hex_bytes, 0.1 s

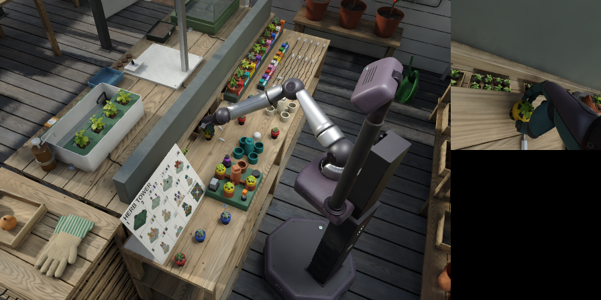R -54 1412 1351, 0 100 0, -59 0 81, 41, tips 15 18 124, 24 74 125, 6 74 125, -10 40 62, -21 40 56. Base. Camera 1461, 2 75 66, 100 -3 0

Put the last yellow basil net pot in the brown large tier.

7FD7CC781800800800BBF8008008008008008008008008008018007EE7FA7FF7EB800800800
